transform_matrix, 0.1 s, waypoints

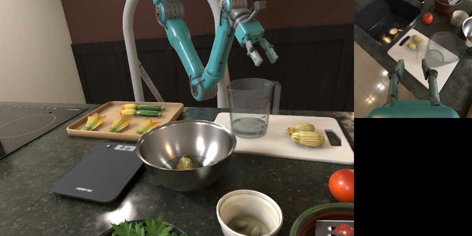R 781 472 1097, 58 48 -66, 64 -77 0, 43. Camera 1556 469 1243, -86 -33 -40, -32 94 -10
matrix: 0.508 0.640 0.577 0.781 0.428 -0.768 0.476 0.472 0.748 0.005 -0.664 1.097; gripper: 0.043

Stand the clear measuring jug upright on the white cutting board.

matrix: 0.512 0.640 0.573 0.775 0.431 -0.768 0.473 0.471 0.743 0.005 -0.669 1.108; gripper: 0.070
